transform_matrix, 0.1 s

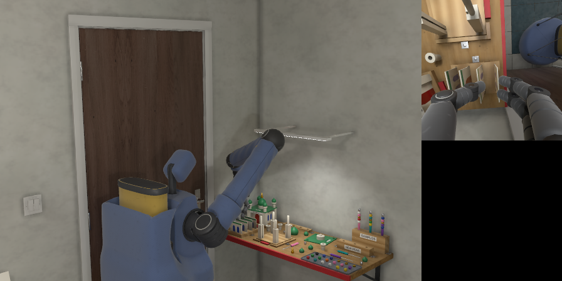R 677 117 122, -1 0 -100, -98 19 1, 25, tips 0 -24 176, 15 23 178, -15 22 178. Base. Camera -1580 -1869 1049, 71 69 -16, 70 -72 -1
matrix: -0.188 -0.982 -0.005 0.677 -0.982 0.188 0.002 0.117 -0.001 0.005 -1.000 0.122; gripper: 0.025; thumb: 0.000 -0.024 0.176; index: 0.015 0.023 0.178; middle: -0.015 0.022 0.178
base: 0.000 0.000 0.000

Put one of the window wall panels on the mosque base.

matrix: -0.081 -0.997 -0.008 0.670 -0.997 0.081 -0.001 0.132 0.002 0.008 -1.000 0.111; middle: -0.015 0.023 0.178
